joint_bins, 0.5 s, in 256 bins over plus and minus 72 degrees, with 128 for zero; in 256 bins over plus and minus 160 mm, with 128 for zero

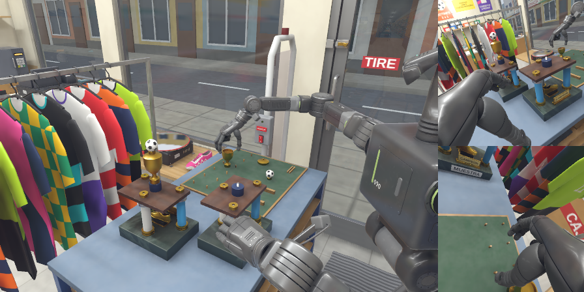R joints 111 82 -110 87 99 -54 -10, 479 -502 1065, 0 0 -100, 97 22 0, 70, tips 15 4 125, 24 89 126, 7 90 126, -10 40 66, -21 39 60. L joints 53 51 -32 97 110 -67 -12, 475 173 1138, -10 -56 -82, -64 67 -38, 96, tips 15 12 123, 21 -106 124, 4 -106 125, -13 -107 122, -28 -104 102. Torso joints 354. Base. Camera 563 691 1606, -3 -91 -40, -100 3 0

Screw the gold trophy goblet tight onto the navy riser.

118 120 126 84 159 126 83 188 128 128 128 128 128 128 128 128 128 128 128 128 128 128 128 128 128 128 128 128 128 128 255 128 128 128 128 128 128 128 128 128 128 128 128 128 128 128 128 128 128 128
